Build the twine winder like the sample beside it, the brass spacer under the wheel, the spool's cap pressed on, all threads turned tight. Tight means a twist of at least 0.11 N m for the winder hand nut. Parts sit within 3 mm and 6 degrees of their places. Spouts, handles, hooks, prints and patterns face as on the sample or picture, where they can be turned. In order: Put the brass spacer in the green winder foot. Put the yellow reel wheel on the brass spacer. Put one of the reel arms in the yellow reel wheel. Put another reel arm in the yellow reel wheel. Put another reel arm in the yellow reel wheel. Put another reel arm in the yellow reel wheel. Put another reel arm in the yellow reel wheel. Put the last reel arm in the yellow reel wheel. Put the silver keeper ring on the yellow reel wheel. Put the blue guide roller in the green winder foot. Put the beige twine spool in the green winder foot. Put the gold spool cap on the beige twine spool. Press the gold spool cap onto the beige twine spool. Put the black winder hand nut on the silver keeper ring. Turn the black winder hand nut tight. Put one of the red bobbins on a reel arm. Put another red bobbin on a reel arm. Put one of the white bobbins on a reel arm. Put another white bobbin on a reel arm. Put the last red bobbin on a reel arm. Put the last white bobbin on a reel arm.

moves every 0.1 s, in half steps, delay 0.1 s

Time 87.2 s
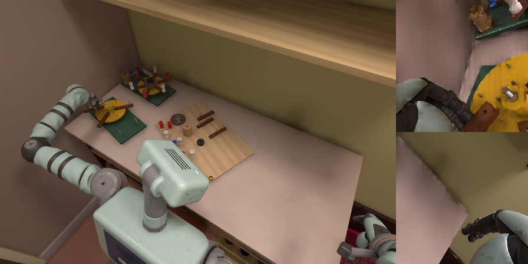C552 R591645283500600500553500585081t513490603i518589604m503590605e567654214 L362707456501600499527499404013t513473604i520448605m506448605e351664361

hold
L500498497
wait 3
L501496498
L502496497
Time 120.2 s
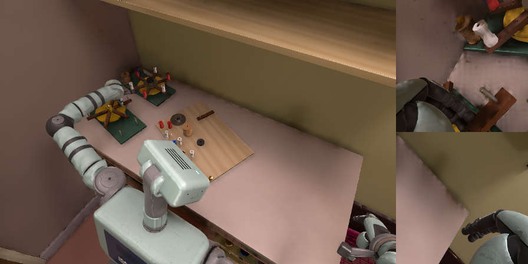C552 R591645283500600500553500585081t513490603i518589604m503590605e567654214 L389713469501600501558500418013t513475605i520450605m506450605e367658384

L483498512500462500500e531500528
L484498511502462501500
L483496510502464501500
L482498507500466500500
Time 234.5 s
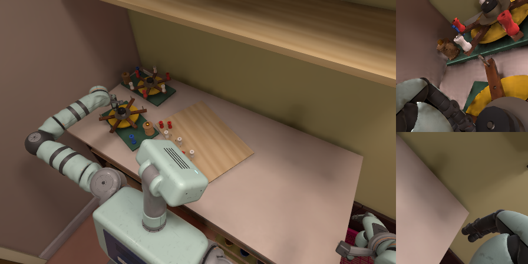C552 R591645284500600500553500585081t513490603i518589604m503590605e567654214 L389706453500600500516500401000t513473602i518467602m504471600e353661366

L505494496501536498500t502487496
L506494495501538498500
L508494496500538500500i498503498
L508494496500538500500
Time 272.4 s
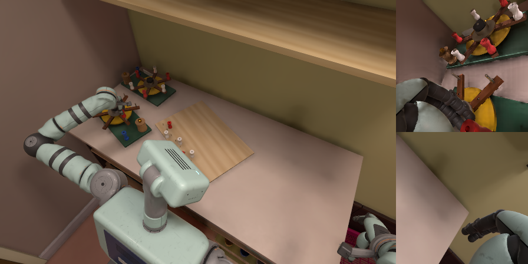C552 R591645283500600500553500585081t513490603i518589604m503590605e567654214 L404693436500600500524500403013t513473604i521447605m505447604e353661365

L501506498502500501500
L502516497503500502500
L502518497
L500516497
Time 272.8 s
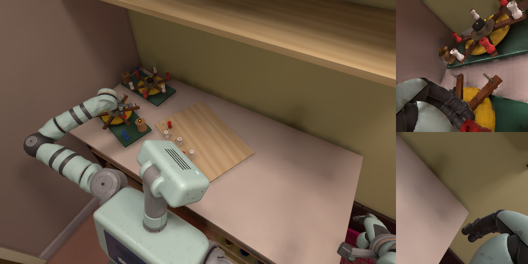C552 R591645283500600500553500585081t513490603i518589604m503590605e567654214 L404695436499600501524501403013t513473604i521447605m505447604e353661365

L498522499
L498530499
L498528499
L498520499
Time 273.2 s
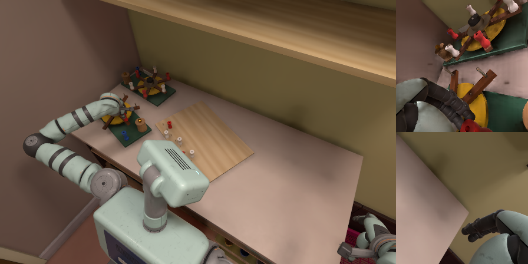C552 R591645283500600500553500585081t513490603i518589604m503590605e567654214 L405701436499600501524502403013t513473604i521447605m505447604e352661364

hold
hold
hold
Lt500495499i499503499m500502499
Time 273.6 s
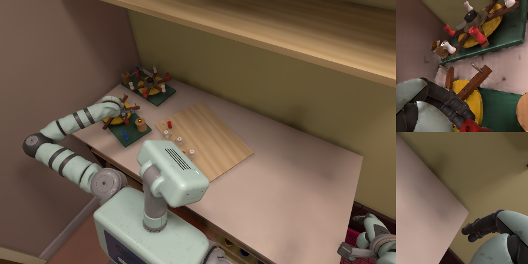C552 R591645283500600500553500585081t513490603i518589604m503590605e567654214 L404704436499600501524502403013t513473604i521448605m505447604e352661364

Lt499500500i500501500m500501500
Lt500501500i500499500m500499500
Lt500501500i500498500m500498500
Lt500502500i500497500m500497500
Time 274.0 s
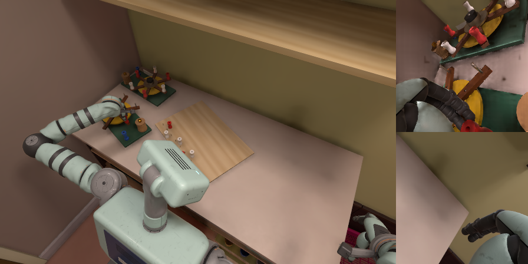C552 R591645283500600500553500585081t513490603i518589604m503590605e567654214 L404704436499600501524502403017t512475604i521446605m505446605e352661364

Lt500503500i500497500m500497500
Lt500507500i500493500m500494500
hold
Li499496500
Lm500498501
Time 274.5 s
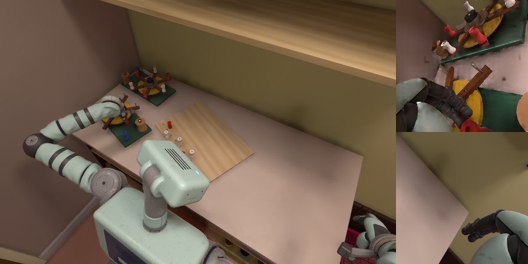C552 R591645283500600500553500585081t513490603i518589604m503590605e567654214 L404704436499600501524502403029t512481604i521439605m505440605e352661364

Lt500501500
hold
L501490498
L504476498
L521466498
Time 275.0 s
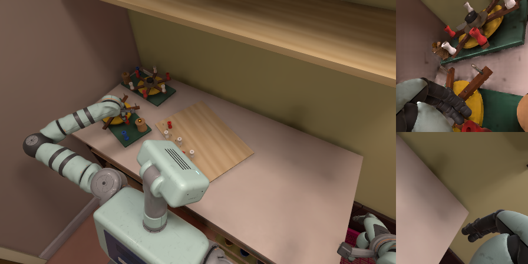C552 R591645283500600500553500585081t513490603i518589604m503590605e567654214 L405703436499600501524502403031t512482604i520439605m505438605e353661364

L551466498500498500500
L580476497500496500500
L600490497500494500500
L610498497498494499500
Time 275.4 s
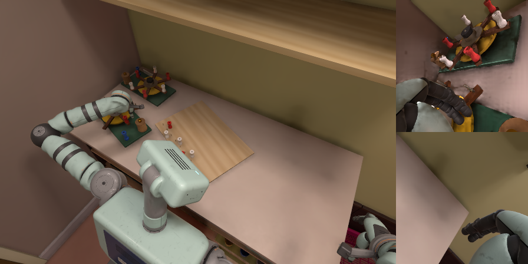C552 R591645283500600500553500585081t513490603i518589604m503590605e567654214 L418697436499600501526502403032t512482604i520439605m505438605e358657373

L612500497498496499500
L611502498500496497500e592468567
L610504497501496498500e598468559
L595512496501496498500
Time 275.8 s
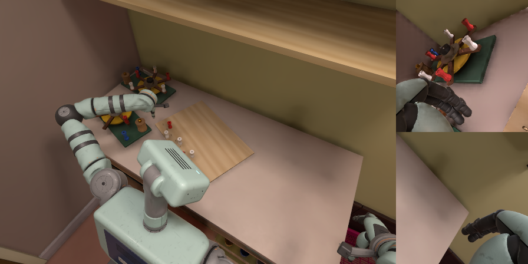C552 R591645283500600500553500585081t513490603i518589604m503590605e567654214 L444698437499600500530501405032t512482604i520439605m505438605e376651390

L572532497
L544540498498498499500
L518534499
L503520500501500498500
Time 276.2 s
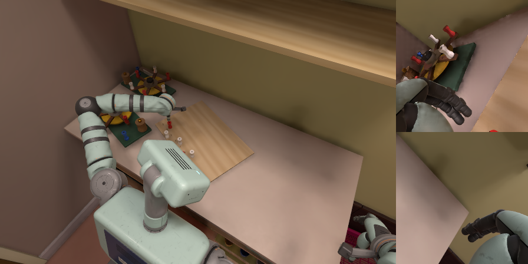C552 R592645283500600500553500585081t513490603i518589604m503590605e567654214 L458704436499600500532500405032t512482604i520439605m505438605e392649398

hold
L497498498
hold
hold
hold
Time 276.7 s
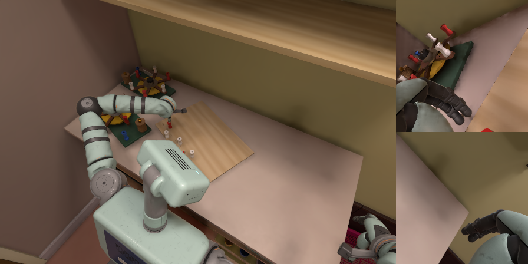C552 R592645283500600500553500585081t513490603i518589604m503590605e567654214 L458707436500600500532500405032t512482604i520439605m505438605e393650399

hold
L496498499
hold
hold
hold
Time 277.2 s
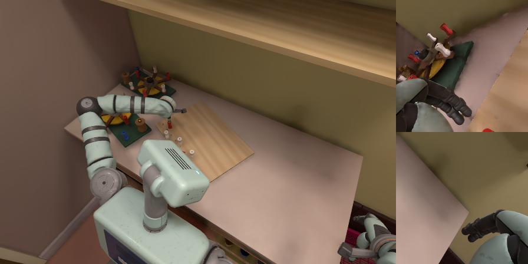C552 R592645283500600500553500585081t513490603i518589604m503590605e567654214 L458707437500600500532500405032t512482604i520439605m505438605e393650399

L498506499
L498518499
L500528500
L500532500
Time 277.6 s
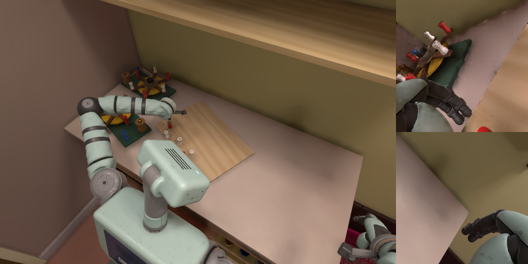C552 R592645283500600500553500585081t513490603i518589604m503590605e567654214 L458710437500600500532500405032t512482604i520439605m505438605e393651399

L498526499
L498516499
L497508498
hold
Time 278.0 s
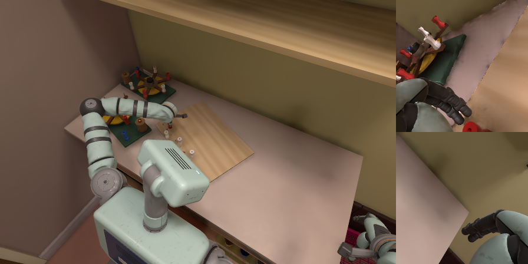C552 R592645283500600500553500585081t513490603i518589604m503590605e567654214 L458716437500600500532500405032t512482604i520439605m505438605e394653401

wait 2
Lt500495500i500505500m500506500
Lt500489500i500511500m500512500
Lt500489500i500512500m500512500
Lt501498500i500501500m500502499
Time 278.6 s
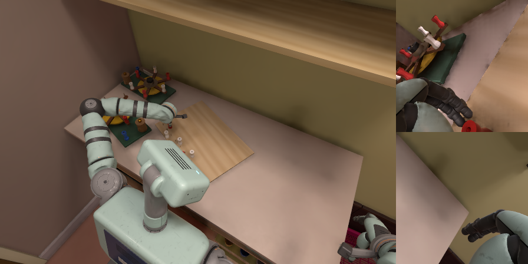C552 R592645283500600500553500585081t513490603i518589604m503590605e567654214 L458716437500600500532500405023t512478604i520443605m505443606e394653401

Lt501495498i500502499m500502498
Lt501490497i499503498m500503498
Li499505498
Lm500504499
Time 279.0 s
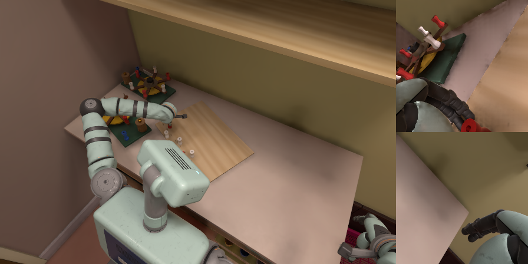C552 R592645283500600500553500585081t513490603i518589604m503590605e567654214 L458716437500600500532500405015t513474604i520447605m506447605e394653401

Li499506499
Lt501491498
hold
hold
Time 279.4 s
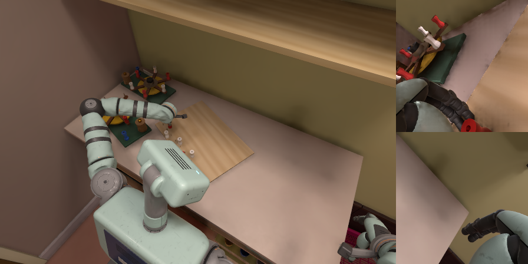C552 R592645283500600500553500585081t513490603i518589604m503590605e567654214 L458716437500600500532500405014t512474604i520447605m506448605e394653401

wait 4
L498496499
L498494499
L496484502
L492472504
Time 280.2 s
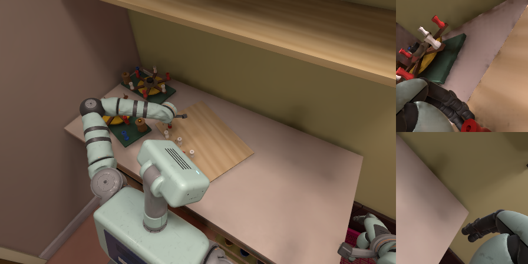C552 R592645283500600500553500585081t513490603i518589604m503590605e567654214 L458716437500600500532500405014t512474604i520447606m506448605e394653401

L478464513
L456458529
L435458544
L419460554
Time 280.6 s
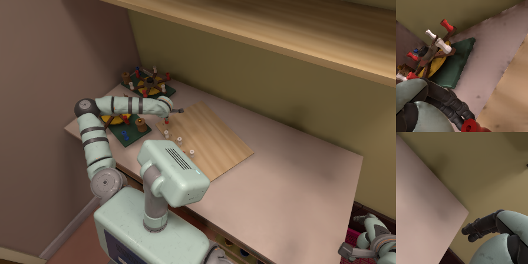C552 R592645283499600500553500585081t513490603i518589604m503590605e567654214 L453709440500600500532500405014t512474604i520447606m506448605e389652398

L412462561
L408464563
L408464563
L410464563
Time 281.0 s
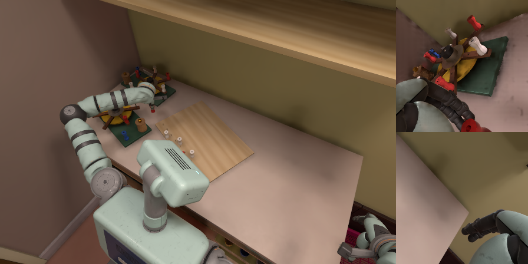C552 R591645283500600500553500585081t513490603i518589604m503590605e567654214 L437702452500600500532500405014t512474604i520447606m506448605e377653392

L412464561
L409462562
L409462562
L412464561
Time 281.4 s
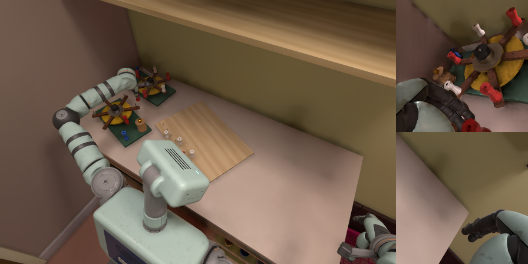C552 R591645283500600500553500585081t513490603i518589604m503590605e567654214 L414693468500600500532500405014t512474604i520447606m506448605e372654388

L420476557
L431496548e516498512
L453512532
L478520513
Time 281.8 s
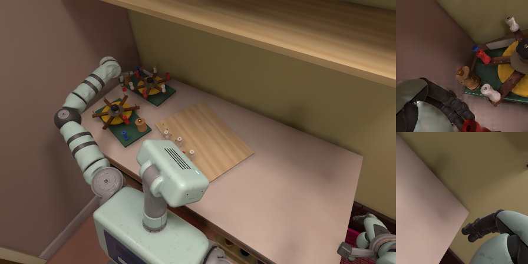C552 R591645283500600500553500585081t513490603i518589604m503590605e567654214 L395689480500600499532499405014t512474604i520447606m506448605e374654389

L493520502
hold
hold
hold
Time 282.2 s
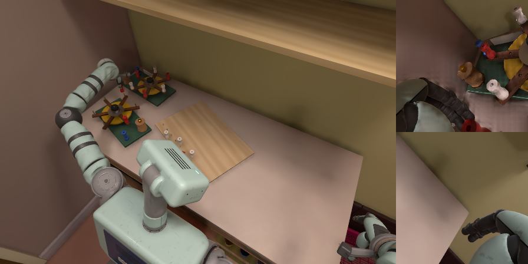C552 R591645283500600500553500585081t513490603i518589604m503590605e567654214 L392693482500600500532500405014t512474604i520447606m506448605e374655390

hold
hold
L502498497
hold
hold
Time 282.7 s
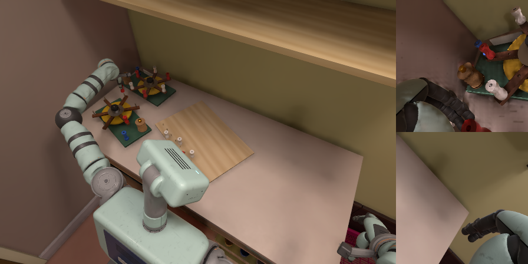C552 R591645283500600500553500585081t513490603i518589604m503590605e567654214 L393693482500600500532500405014t512474604i520447606m506448605e374655390

hold
L500498497502500497500
L498502496503500492500
L496508495503500492500
L498512496
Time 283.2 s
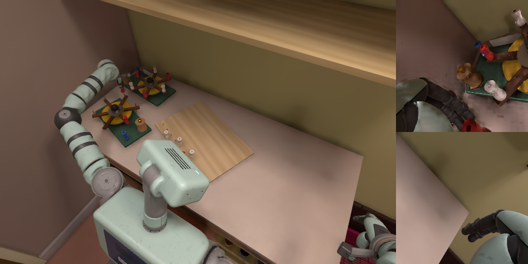C552 R591645283500600500553500585081t513490603i518589604m503590605e567654214 L393694482502600501532501405014t512474604i520447606m506448605e373655389

L500514497
L498516499
L498522499
L500528497
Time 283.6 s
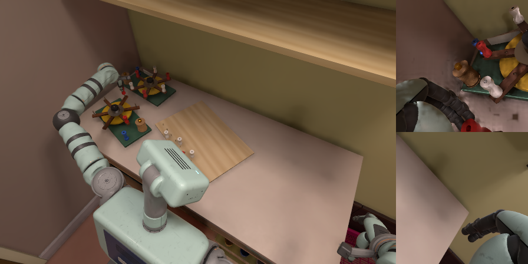C552 R591645283500600500553500585081t513490603i518589604m503590605e567654214 L393697482504600502532501405014t512474604i520447606m506448605e372656388

L500524497
L500516497
hold
Lt500491497m499503499
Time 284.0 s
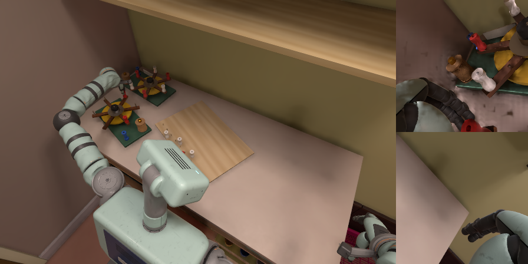C552 R591645283500600500553500585081t513490603i518589604m503590605e567654214 L393703482504600502532501405014t512474604i520447606m506448605e371657388

hold
L498498499
hold
Lt501493498i500504498m500502499
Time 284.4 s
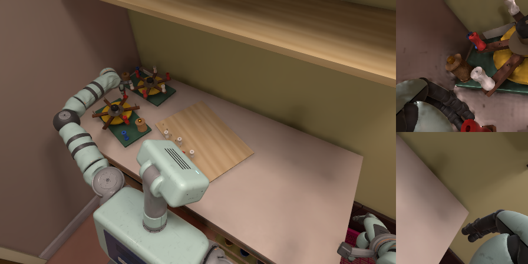C552 R591645283500600500553500585081t513490603i518589604m503590605e567654214 L393704482504600502532501405014t512473604i520447606m505448605e371657388

Lt500498500i500501500m500501500
Lt500501500i500499500m500499500
Lt500501500i500499500m500499500
Lt500502500i500498500m500498500
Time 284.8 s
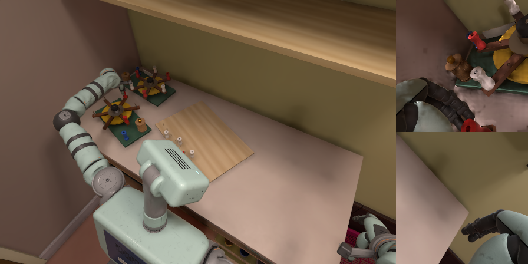C552 R591645283500600500553500585081t513490603i518589604m503590605e567654214 L393704482504600502532501405015t511474604i520446606m505447605e371657388

Lt500502500i500497500m500497500
Lt500506500i500494500m500494500
Lt501507500i500494500m500493500
hold
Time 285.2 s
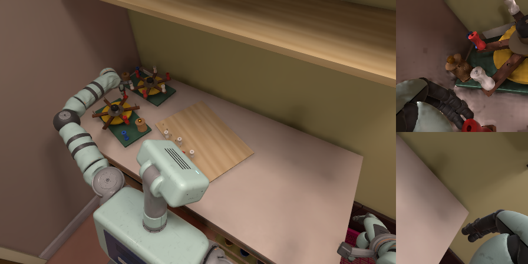C552 R591645283500600500553500585081t513490603i518589604m503590605e567654214 L393704482504600502532501405022t511477604i520443606m505443605e371657388

L500496497
hold
hold
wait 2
L500494497
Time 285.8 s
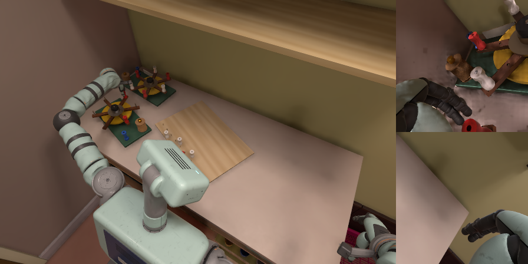C552 R591645283500600500553500585081t513490603i518589604m503590605e567654214 L393704482504600502532501405032t512483604i520438606m505438605e371657388

L502482497
L505468494
L520460477
L538460459
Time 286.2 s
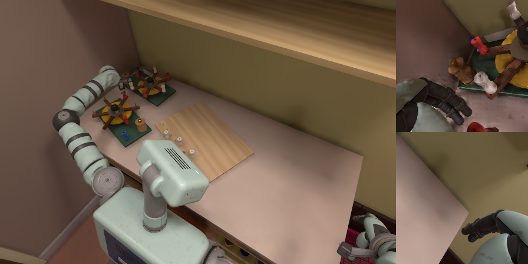C552 R591645283500600500553500585081t513490603i518589604m503590605e567654214 L394699481504600502532501405032t512483604i520438606m505438605e371657388

L557476440
L571492428499500502500
L578500423
L579504422497500500500
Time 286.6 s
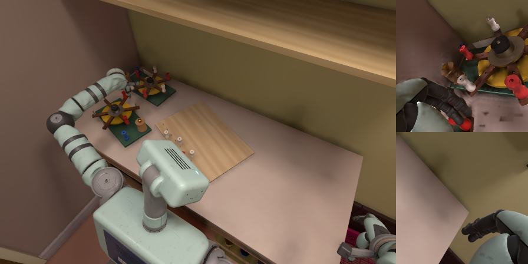C552 R591645283500600500553500585081t513490603i518589604m503590605e567654214 L408695468503600503532502405032t512483604i520438606m505438605e368655385

L580504420497500500500
L578504419
L578504419496500502500
L580504420e533486522
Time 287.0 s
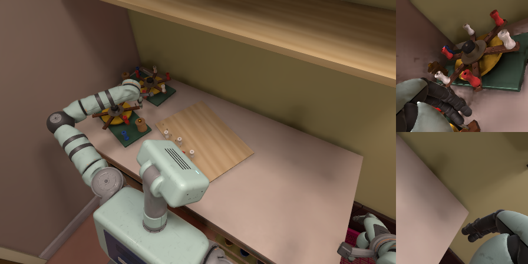C552 R591645283500600500553500585081t513490603i518589604m503590605e567654214 L423697453502600503532502405032t512483604i520438606m505438605e368654385

L580504420
L577504420497500500500
L576506422
L574510425496500502500
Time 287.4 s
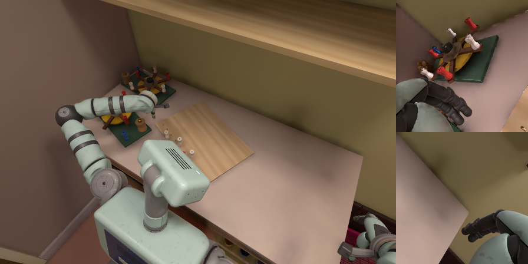C552 R592645283500600500553500585081t513490603i518589604m503590605e567654214 L443698434501600501532501405032t512483604i520438606m505438605e376651390

L562520437
L545532454
L522532474
L506526489
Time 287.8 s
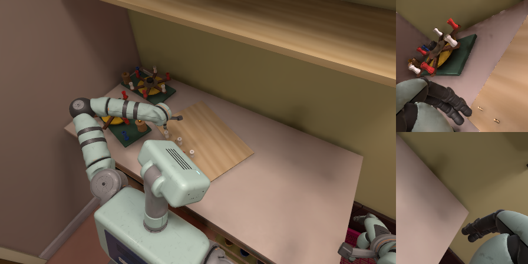C552 R592645283500600500553500585081t513490603i518589604m503590605e567654214 L456704422500600500532500405032t512483604i520438606m505438605e388648396

L498514496
L498502499
hold
hold
hold
